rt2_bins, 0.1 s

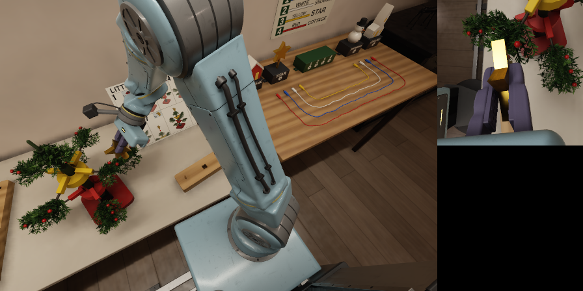R 408 263 346, -16 70 -70, 97 22 0, 11. Base. Camera 3 152 811, 49 -25 -83, -46 -89 0

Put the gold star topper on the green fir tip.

0 130 141 143 128 129 129 255 128 128 128
